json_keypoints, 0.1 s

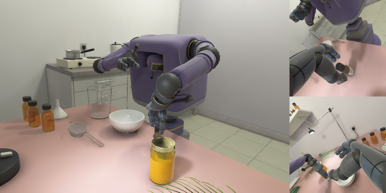R 451 124 255, 17 95 -27, 98 -17 1, 51, tips 17 7 105, 26 73 106, 7 73 106. L 551 397 82, -2 0 -100, 41 91 0, 51, tips 17 -7 105, 26 -73 106, 7 -73 106. Camera 1056 843 385, -67 -69 -28, -72 69 4
{"right": {"points": [430.8, 10.8, 287.3, 416.3, 130.7, 254.7, 486.1, 118.3, 255.2], "thumb": [16.9, 6.9, 105.3], "index": [26.3, 73.4, 106.1], "middle": [7.2, 73.4, 106.1]}, "left": {"points": [553.0, 397.2, 202.4, 565.4, 429.7, 82.3, 536.8, 365.2, 82.6], "thumb": [16.5, -6.5, 105.5], "index": [26.3, -72.7, 106.3], "middle": [7.2, -72.7, 106.3]}}

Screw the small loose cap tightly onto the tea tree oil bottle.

{"right": {"points": [430.9, 10.9, 287.3, 416.4, 130.8, 254.6, 486.1, 118.5, 255.2], "thumb": [16.9, 6.7, 105.4], "index": [26.3, 73.1, 106.2], "middle": [7.2, 73.3, 106.0]}, "left": {"points": [552.7, 396.3, 209.5, 565.0, 428.8, 89.3, 536.4, 364.5, 89.7], "thumb": [16.3, -7.1, 105.5], "index": [26.3, -72.7, 106.2], "middle": [7.2, -73.8, 106.4]}}
